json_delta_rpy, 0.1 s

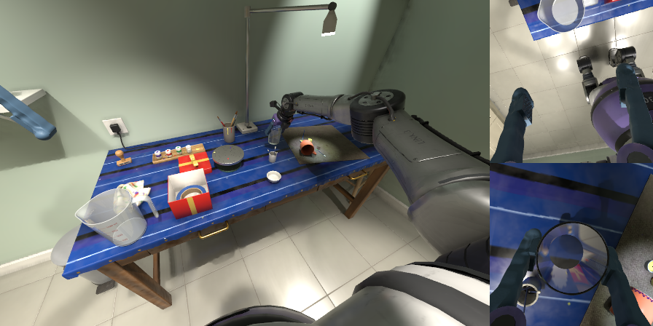R 743 -466 117, 50 -3 -87, -5 -100 0, 70. L 430 210 407, 0 0 -100, 0 -100 0, 100. Camera 119 -34 522, 71 -30 -64, -39 -92 0

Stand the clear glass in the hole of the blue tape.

{"right": {"position": {"x": -2.6, "y": 4.8, "z": 19.6}, "rotation": {"roll": 0.0, "pitch": -0.1, "yaw": 0.5}, "grip": 0.55}}
